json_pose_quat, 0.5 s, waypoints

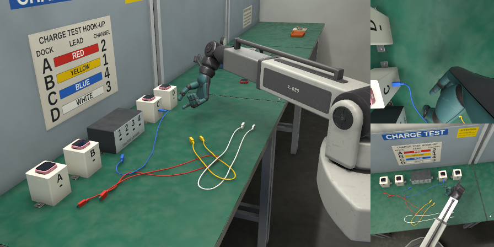R 579 -442 91, 76 52 -38, -35 -16 -92, 9, tips 15 28 122, 15 67 123, 7 36 86, -8 32 79, -18 32 71. Base. Camera 344 895 590, 15 -90 -40, -99 -15 -3
{"arm": {"position": [0.579, -0.442, 0.091], "rotation": [0.498, -0.723, 0.411, -0.244], "gripper": 0.009, "thumb": [0.015, 0.028, 0.122], "index": [0.015, 0.067, 0.123], "middle": [0.007, 0.036, 0.086], "ring": [-0.008, 0.032, 0.079], "little": [-0.018, 0.032, 0.071]}, "base": [0.000, 0.000, 0.000]}

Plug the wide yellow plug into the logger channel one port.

{"arm": {"position": [0.545, -0.372, 0.079], "rotation": [0.243, -0.814, 0.490, -0.196], "thumb": [0.014, 0.027, 0.122], "index": [0.015, 0.068, 0.123], "middle": [0.006, 0.036, 0.086], "ring": [-0.008, 0.031, 0.077]}}
